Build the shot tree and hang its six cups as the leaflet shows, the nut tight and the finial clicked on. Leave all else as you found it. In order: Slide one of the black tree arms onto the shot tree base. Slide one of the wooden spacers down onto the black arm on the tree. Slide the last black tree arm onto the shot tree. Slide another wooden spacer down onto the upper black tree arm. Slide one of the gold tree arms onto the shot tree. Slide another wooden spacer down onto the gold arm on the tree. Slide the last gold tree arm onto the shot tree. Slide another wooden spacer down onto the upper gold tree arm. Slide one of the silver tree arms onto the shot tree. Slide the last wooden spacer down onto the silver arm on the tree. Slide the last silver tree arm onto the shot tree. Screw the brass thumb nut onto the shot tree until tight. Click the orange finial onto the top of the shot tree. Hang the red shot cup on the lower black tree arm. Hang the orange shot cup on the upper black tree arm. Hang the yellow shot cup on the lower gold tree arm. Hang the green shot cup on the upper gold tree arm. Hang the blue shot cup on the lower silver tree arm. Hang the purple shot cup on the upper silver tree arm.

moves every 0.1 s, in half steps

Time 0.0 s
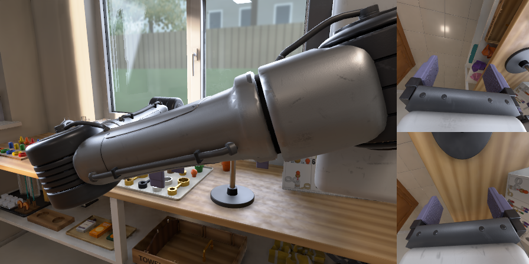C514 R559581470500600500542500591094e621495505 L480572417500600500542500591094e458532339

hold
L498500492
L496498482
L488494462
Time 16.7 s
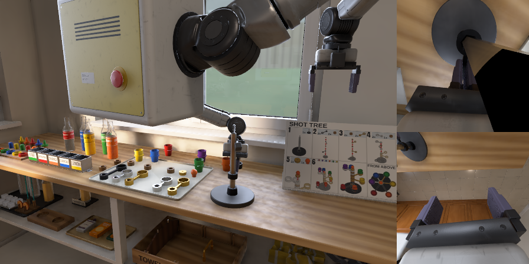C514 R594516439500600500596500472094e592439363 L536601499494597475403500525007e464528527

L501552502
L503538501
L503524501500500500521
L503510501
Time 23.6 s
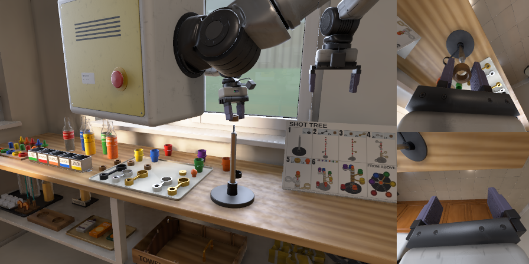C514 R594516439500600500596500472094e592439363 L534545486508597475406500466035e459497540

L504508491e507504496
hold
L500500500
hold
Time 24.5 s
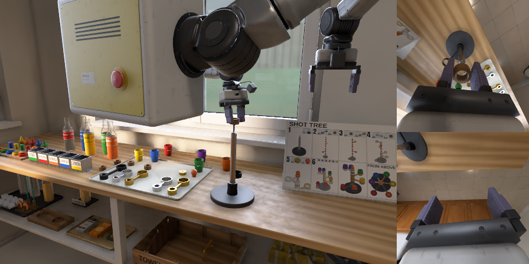C514 R594516439500600500596500472094e592439363 L534548485509597475406500466035e460499539

L499538498
L500542500
L499540498497500499500
L500536500491500496500
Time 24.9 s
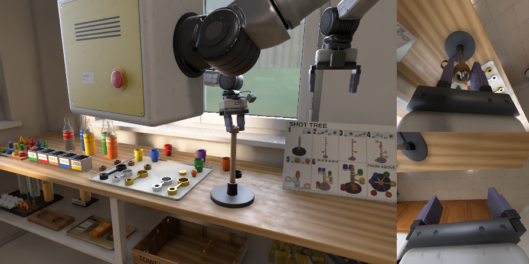C514 R594516439500600500596500472094e592439363 L534557485509596475406500466035e460504538

L498532501483500493500
L500530500472500489500
L501526502461500484500
L500518500455498482500
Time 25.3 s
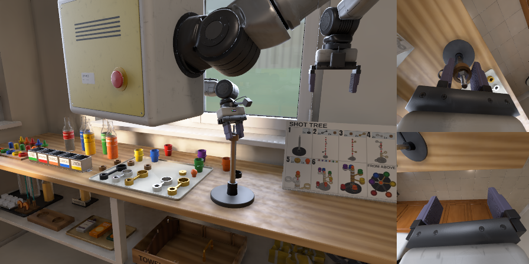C514 R594516439500600500596500472094e592439363 L534563485516589456406500466035e452514539

L500514500454498483500
L500518500454500483500e456562488
L500526500455500482500
L500532500464500487500
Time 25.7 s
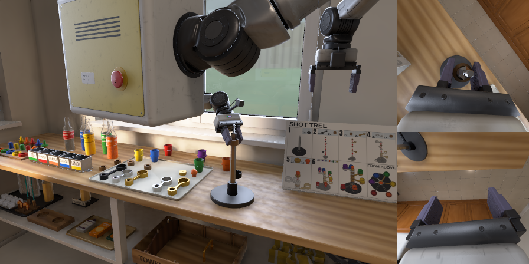C514 R594516439500600500596500472094e592439363 L534567485526567430406500466035e443528537

L500540500475500490500
L502552499488500495500
L500566500
L500572500
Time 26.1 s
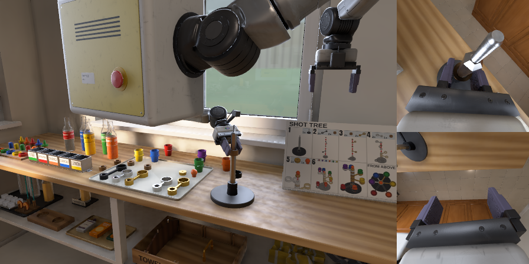C514 R594516439500600500596500472094e592439363 L534578486528557423406500466035e441538531

L500574500e507530479
L499576498e509528478
L500574500500500500500e510528475
L500566500
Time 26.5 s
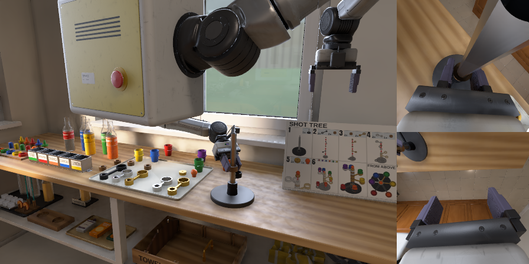C514 R594516439500600500596500472094e592439363 L534594486528557423406500466035e442545526

L502554499
L500536500
L500524500500500500512
L500512500
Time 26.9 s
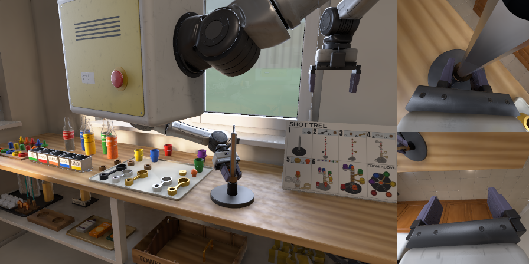C514 R594516439500600500596500472094e592439363 L534602485528557423406500466035e444549522

hold
hold
L500502500
hold
